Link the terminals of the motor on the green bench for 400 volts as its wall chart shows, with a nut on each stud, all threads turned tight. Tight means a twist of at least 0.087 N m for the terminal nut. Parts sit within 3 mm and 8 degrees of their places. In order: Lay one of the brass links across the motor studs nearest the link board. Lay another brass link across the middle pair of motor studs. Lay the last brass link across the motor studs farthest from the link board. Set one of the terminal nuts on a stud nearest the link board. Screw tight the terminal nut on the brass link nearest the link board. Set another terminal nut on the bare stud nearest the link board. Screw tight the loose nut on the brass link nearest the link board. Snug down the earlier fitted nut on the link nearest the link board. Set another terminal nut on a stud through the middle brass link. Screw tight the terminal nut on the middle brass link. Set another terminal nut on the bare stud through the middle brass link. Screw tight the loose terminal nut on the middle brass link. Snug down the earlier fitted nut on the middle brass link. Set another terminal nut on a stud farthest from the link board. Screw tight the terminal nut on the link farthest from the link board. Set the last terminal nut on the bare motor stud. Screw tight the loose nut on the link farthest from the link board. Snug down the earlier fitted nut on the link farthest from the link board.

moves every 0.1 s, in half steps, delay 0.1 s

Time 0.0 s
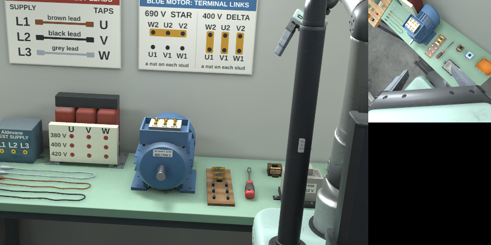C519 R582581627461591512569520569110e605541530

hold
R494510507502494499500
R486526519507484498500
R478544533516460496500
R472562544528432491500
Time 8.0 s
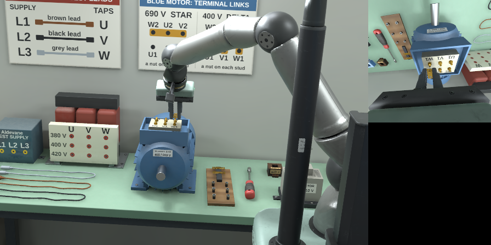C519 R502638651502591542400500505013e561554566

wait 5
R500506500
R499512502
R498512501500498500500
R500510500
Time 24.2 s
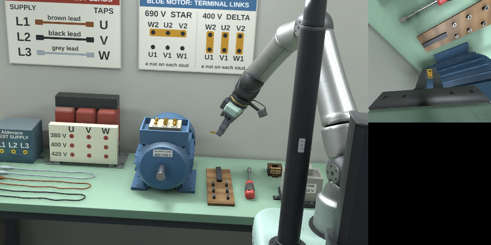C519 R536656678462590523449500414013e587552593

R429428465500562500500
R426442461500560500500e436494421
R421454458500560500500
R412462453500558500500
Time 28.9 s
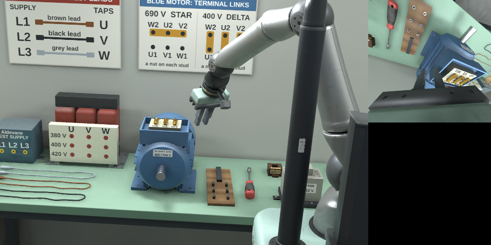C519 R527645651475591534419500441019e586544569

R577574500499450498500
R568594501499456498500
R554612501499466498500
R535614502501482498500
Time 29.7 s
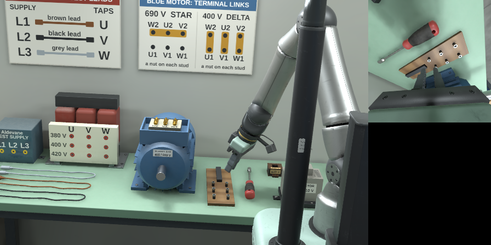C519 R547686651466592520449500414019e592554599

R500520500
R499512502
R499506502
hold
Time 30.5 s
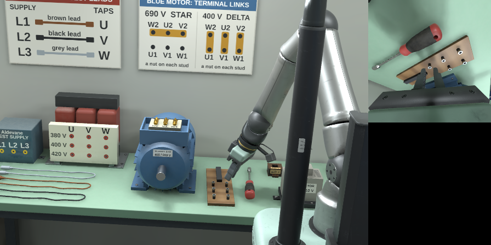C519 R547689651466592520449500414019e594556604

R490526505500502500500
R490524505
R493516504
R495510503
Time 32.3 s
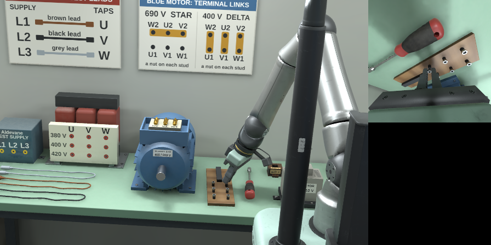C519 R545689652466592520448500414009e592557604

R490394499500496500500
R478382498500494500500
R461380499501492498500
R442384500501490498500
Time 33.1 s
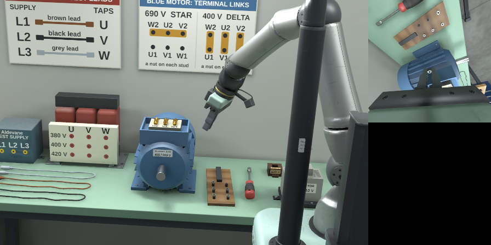C519 R521642651465592517459501409009e585545575

R401454496499494502500
R420478495500496500500
R442498498
R467512499499498502500
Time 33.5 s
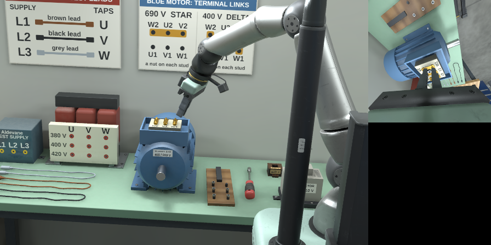C519 R503636650464592515461500408009e577548576

R488516499
R498514501
R500508500
R500506500
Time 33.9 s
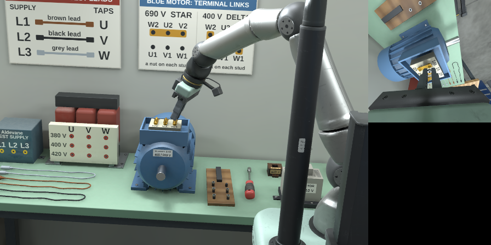C519 R501639650463592515462500407009e575549577

hold
hold
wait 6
R500504500
R500506500
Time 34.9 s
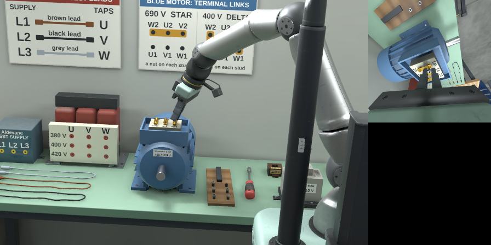C519 R501639650463592515462500407009e575550577

R499508502
R499508502
R500506500
R502504501
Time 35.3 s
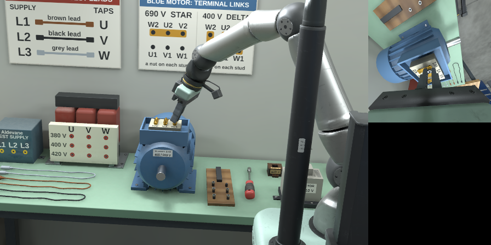C519 R501641650463592514462499407009e575550578

hold
hold
hold
R502502501500512500500
R502502501500526500500
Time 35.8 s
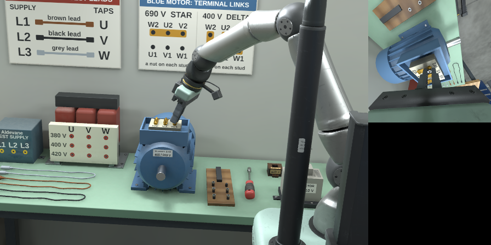C519 R501641650463592515461500408009e575550577

R502502501500536500500
R502502501500544500500
R502500501500548500500
R502500501498550499500
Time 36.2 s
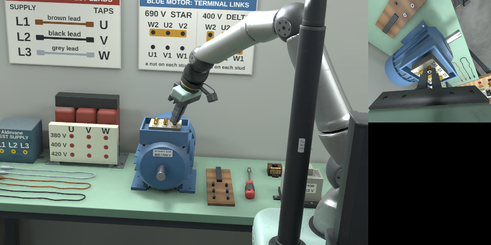C519 R501641650471592527432500426009e571550571

R502500501498546499500
R502500501500538500500
R500500500500528500500e475510478
R500500500500520500510
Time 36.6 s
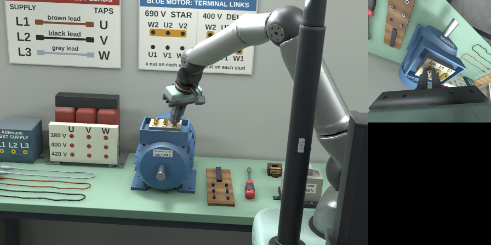C519 R501641651480592534414500450009e565552566

R500500500500510500508
R500500500498500499500
R500500500496488493500
R500498500494474486500
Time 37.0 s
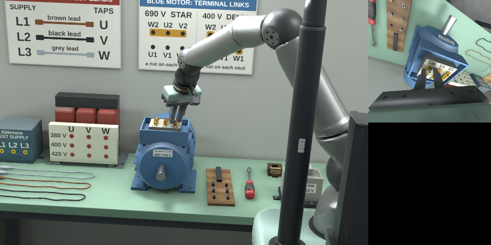C519 R501641650483593533413501450017e564552566

R500498500490456478500
R501498498489438474500
R501502498488424471500
R499502498486414471500
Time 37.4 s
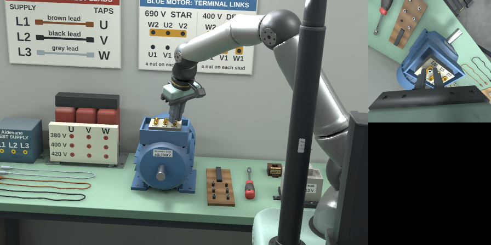C519 R501641650490598519445510417017e564555574

R500502500486408475500
R500502500487406481500e493518539
R501500498487406486500
R499500498491406489500
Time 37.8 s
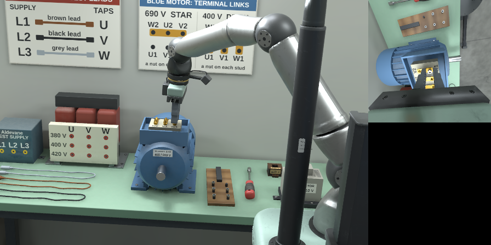C519 R501641650497600506506506400017e562559583

R502500501493406494500
R500500500495408496500
R500500500499418498500
R500502500500434500483
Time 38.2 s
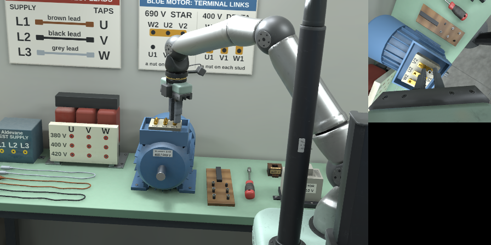C519 R501641650500600500574500433017e564560589

R500500500500462500500e502500501
R499500502500488500500
hold
R499500502500508500500
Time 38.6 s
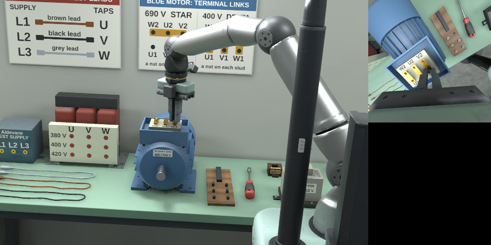C519 R501641650500600500585500447009e565560589

R499500502500550500500
R499500502500594500500
R500500500500614500500
R500500500500618500500e480502477
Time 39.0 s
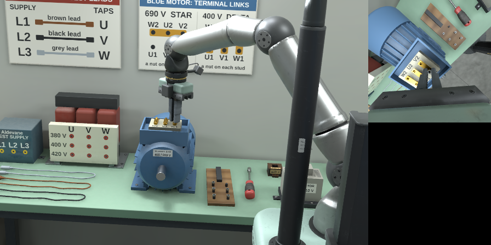C519 R501641650500600499541500409009e563560587

R500500500500616500500
R500500500501614498500
R500500500501614498500
R500500500500614500500
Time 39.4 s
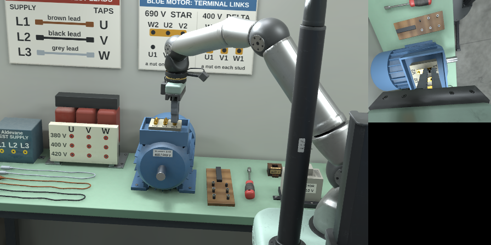C519 R501641650500600500455500411009e558561583

R500500500500616500500e479508479
R500500500500616500500
R500500500500614500500
R500500500500614500500
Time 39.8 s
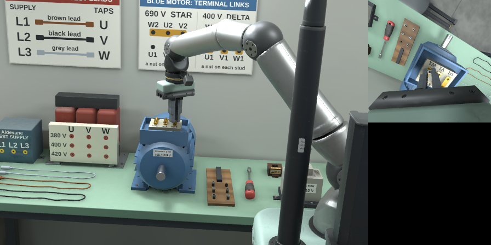C519 R501641650500600500402500479009e554563579

R500500500500614500500e475512478
R500500500500614500500
R500500500500614500500
R500502500500616500500
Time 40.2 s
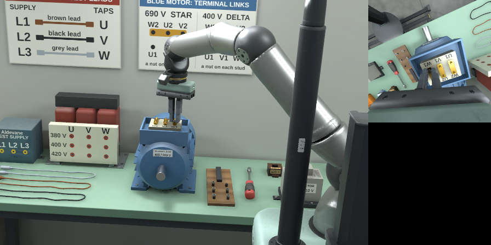C519 R501641650500600500415500553009e549565575

R500502500500616500500
R500502500500614500500e473522479
R500502500501614498500
R500502500501612498500
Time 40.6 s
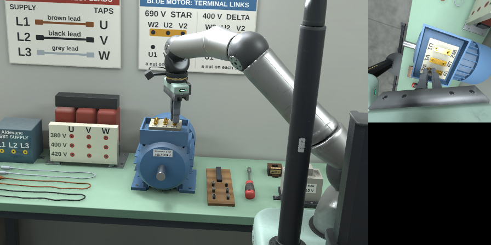C519 R502642650500600500488500599009e543570571

R500500500500598500500
R499500502500578500510
R499500502500544500508
R500502500500514500500
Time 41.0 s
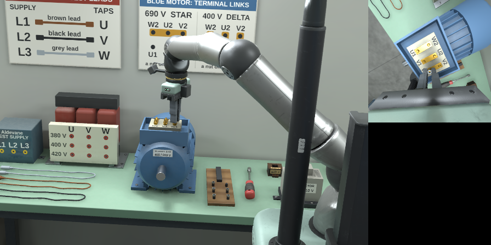C519 R501642650500600500554500584017e540573569

hold
hold
hold
R500498500500450500500
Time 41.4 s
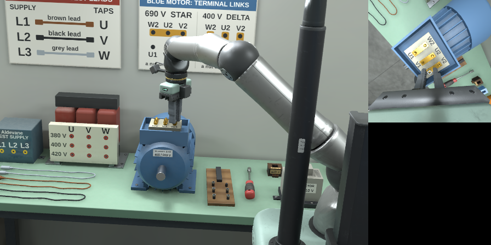C519 R501642650500600500550500587017e540573569

R500498500500400500500e518484509
R502498501500386500500
R498500499500384500500
R500500500500384500500
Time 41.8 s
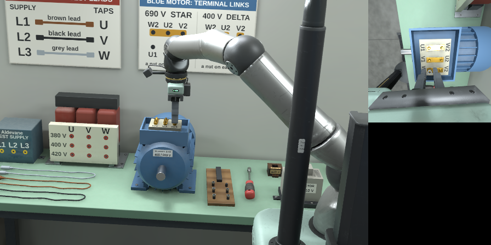C519 R501641650500600500465500594017e545568572

R500500500500384500500e521482514
R500500500500382500500
R499500502500384500500
R500500500500384500500
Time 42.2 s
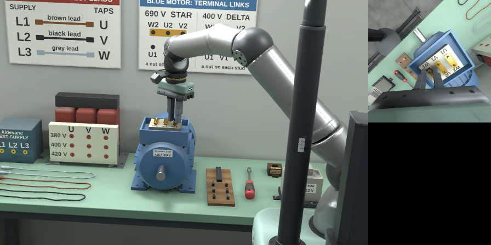C519 R501642650500600500409500541017e550565576

R500500500500384500500e520490516
R500500500500384500500
R500500500500384500500
R502500501500382500500
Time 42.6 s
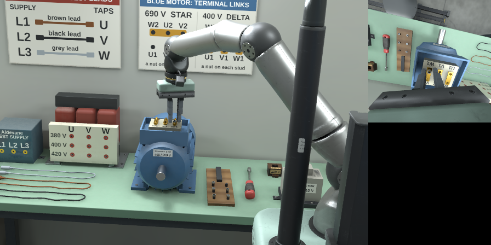C519 R501642650500600500411500454017e555562580

R500500500500382500500e516494515
R500500500500384500500
R500500500500384500500
R500500500500384500500
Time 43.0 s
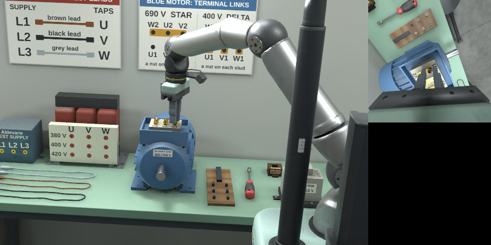C519 R501642650499600500481500402017e560561584

R500500500500384500500
R500500500501384498500e514498515
R500500500500384500500
R499500498500384500500
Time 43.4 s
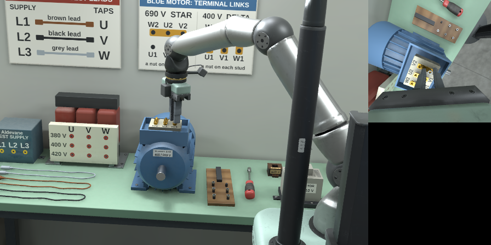C519 R501642650500600500565500424017e563560588

R502500501500386500500
R500500500500402500500e511500512
R500500500500422500483
R498500499500456500500
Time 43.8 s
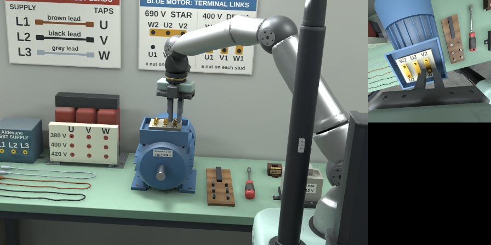C519 R501642650500600500599500489010e566560591

R500500500500486500500
hold
R500500500500508500500
R500500500500550500500
